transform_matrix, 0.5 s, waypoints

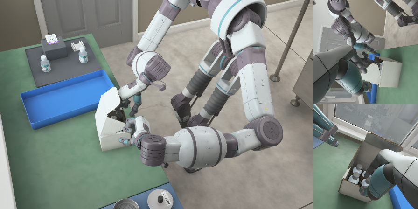R 601 188 140, 18 12 -98, 95 -27 14, 15, tips 21 33 153, 23 83 155, 9 54 93. L 675 332 202, 44 -58 -68, 66 72 -19, 16, tips 21 -33 153, 23 -83 154, 9 -54 93. Base. Camera 1002 1073 1234, -36 -58 -73, -87 48 5
right matrix: 0.251 0.951 0.182 0.601 0.954 -0.275 0.120 0.188 0.164 0.143 -0.976 0.140; gripper: 0.015; thumb: 0.021 0.033 0.153; index: 0.023 0.083 0.155; middle: 0.009 0.054 0.093
left matrix: -0.604 0.663 0.442 0.675 0.367 0.724 -0.585 0.332 -0.707 -0.191 -0.680 0.202; gripper: 0.016; thumb: 0.021 -0.033 0.153; index: 0.023 -0.083 0.154; middle: 0.009 -0.054 0.093
base: 0.000 0.000 0.000

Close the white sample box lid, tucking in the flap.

right matrix: -0.273 0.885 0.377 0.593 0.959 0.282 0.034 0.172 -0.076 0.371 -0.926 0.169
left matrix: -0.604 0.663 0.442 0.675 0.367 0.724 -0.584 0.332 -0.707 -0.190 -0.681 0.202; gripper: 0.015; thumb: 0.021 -0.032 0.153; index: 0.023 -0.083 0.155; middle: 0.009 -0.054 0.092
